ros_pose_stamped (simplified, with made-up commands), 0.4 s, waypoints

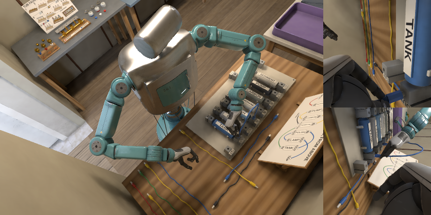R 501 -161 183, 70 12 -71, -17 99 0, 18, tips 15 24 124, 15 71 126, 7 44 74. L 504 142 108, 76 3 -64, -4 100 0, 0, tips 15 -36 124, 16 -54 126, 6 -43 70. Base. Camera 674 -234 1147, -49 11 -87, 54 82 -20
right_pose: {position: {x: 0.5007, y: -0.1608, z: 0.1834}, orientation: {x: -0.079, y: 0.921, z: 0.031, w: 0.381}}
right_gripper: {position: 0.0181}
right_thumb: {thumb_x: 0.0151, thumb_y: 0.0240, thumb_z: 0.1243}
right_index: {index_x: 0.0151, index_y: 0.0706, index_z: 0.1258}
right_middle: {middle_x: 0.0065, middle_y: 0.0438, middle_z: 0.0744}
left_pose: {position: {x: 0.5036, y: 0.1423, z: 0.1077}, orientation: {x: -0.017, y: 0.907, z: 0.009, w: 0.422}}
left_gripper: {position: 0.0000}
left_thumb: {thumb_x: 0.0154, thumb_y: -0.0360, thumb_z: 0.1243}
left_index: {index_x: 0.0162, index_y: -0.0542, index_z: 0.1258}
left_middle: {middle_x: 0.0060, middle_y: -0.0433, middle_z: 0.0705}
base: {forward: 0.0000, left: 0.0000, turn_left: 0.000}

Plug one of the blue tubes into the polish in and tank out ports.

right_pose: {position: {x: 0.5005, y: -0.1607, z: 0.1831}, orientation: {x: -0.079, y: 0.921, z: 0.031, w: 0.381}}
right_thumb: {thumb_x: 0.0150, thumb_y: 0.0242, thumb_z: 0.1243}
right_index: {index_x: 0.0151, index_y: 0.0714, index_z: 0.1262}
left_pose: {position: {x: 0.5024, y: 0.1438, z: 0.1004}, orientation: {x: -0.017, y: 0.907, z: 0.010, w: 0.422}}
left_gripper: {position: 0.0003}
left_thumb: {thumb_x: 0.0163, thumb_y: -0.0470, thumb_z: 0.1213}
left_index: {index_x: 0.0182, index_y: -0.0422, index_z: 0.1218}
left_middle: {middle_x: 0.0060, middle_y: -0.0433, middle_z: 0.0659}
base: {forward: -0.0001, left: 0.0001, turn_left: 0.000}
